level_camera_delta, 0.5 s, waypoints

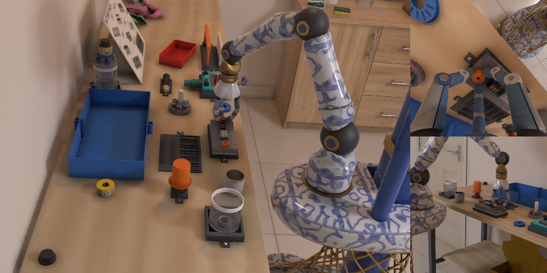R 152 934 1525, -1 100 0, 27 0 -96, 23, tips 0 -19 148, 16 9 147, -17 11 148. Base. Camera 994, 5 56 83, 100 -9 0

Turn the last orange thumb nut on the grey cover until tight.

R500501500499607499482t500520490i478488486m523485484 B500500500
